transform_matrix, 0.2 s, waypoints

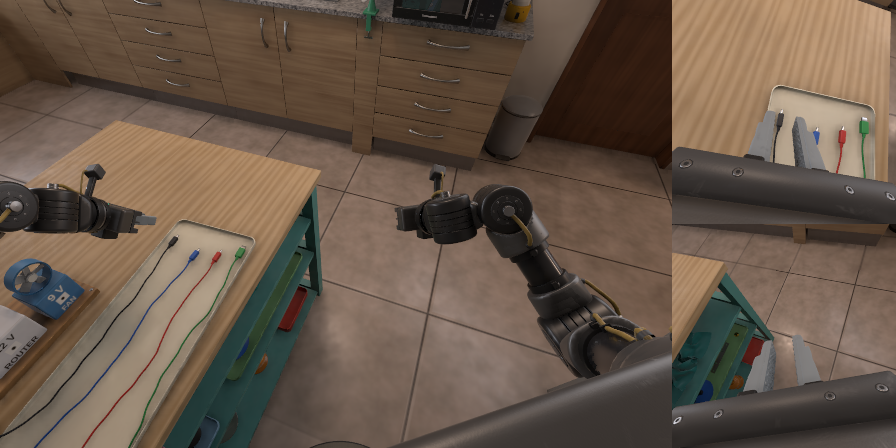R 571 -319 142, 70 -7 -71, -9 -100 0, 22. L 729 275 131, 52 -34 -78, -55 -84 0, 22. Camera 125 -20 712, 62 -17 -77, -27 -96 0
right matrix: 0.711 -0.092 0.698 0.571 -0.063 -0.996 -0.067 -0.319 0.701 0.003 -0.713 0.142; gripper: 0.022
left matrix: 0.653 -0.548 0.523 0.729 -0.427 -0.836 -0.344 0.275 0.626 0.002 -0.780 0.131; gripper: 0.022

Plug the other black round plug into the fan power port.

left matrix: 0.644 -0.555 0.526 0.730 -0.431 -0.832 -0.350 0.273 0.632 -0.001 -0.775 0.093
